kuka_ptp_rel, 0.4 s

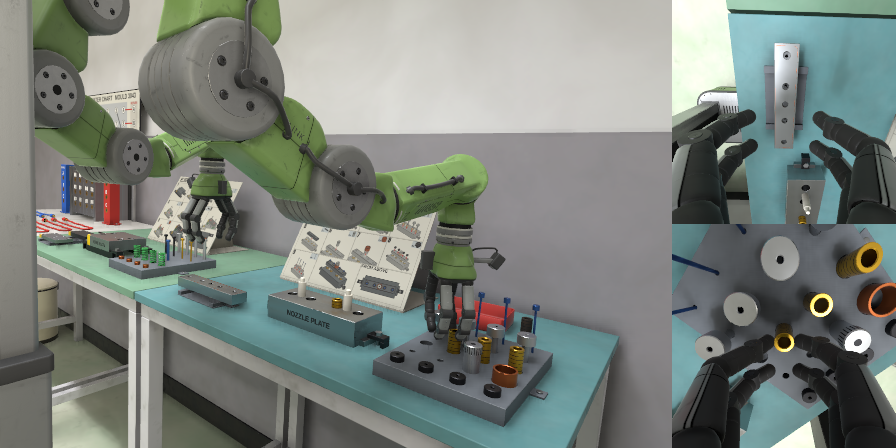R joints 7 -11 58 52 138 122 -93, 502 -248 42, 0 0 -100, -72 -70 0, 19, tips 18 -17 147, 18 19 147, -18 17 146, -18 -18 147. L joints 22 -26 76 62 123 144 -79, 431 336 129, 0 0 -100, 100 0 0, 60, tips 18 38 147, 18 -38 147, -18 -38 147, -18 38 147. Torso joints 826. Base. Camera -197 -546 299, 78 62 -12, 63 -78 6

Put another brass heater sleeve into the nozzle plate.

R: PTP_REL {A1 0.12, A2 0.08, A3 -0.12, A4 -0.07, A5 0.10, A6 -0.17, A7 -0.02}
R: GRIP(3.2)
R: SET_thumb({thumb_x 0.0, thumb_y 5.8, thumb_z -1.6})
R: SET_index({index_x 0.0, index_y -6.4, index_z -2.4})
R: SET_middle({middle_x 0.0, middle_y -2.6, middle_z -1.9})
R: SET_ring({ring_x 0.0, ring_y 5.7, ring_z -1.9})
L: GRIP(60.2)
